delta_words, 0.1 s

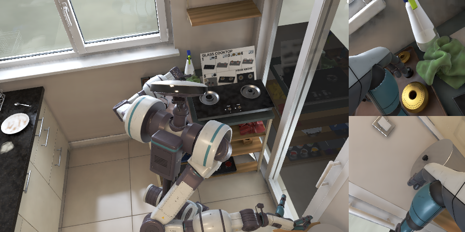R 478 1410 629, 71 17 68, 67 12 -73, 119, tips 21 -14 152, 30 130 154, 6 130 155. L -93 1588 1727, 0 100 -1, 20 -1 -98, 119, tips 22 30 142, 30 -114 155, 6 -114 154. Base. Camera 1660, -6 74 67, 100 8 0

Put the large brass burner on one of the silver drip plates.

R near 1t500500500i500500500m500500500 L up 1 tipaway 0 close 3t500491506i500500500m500500500 B500500500
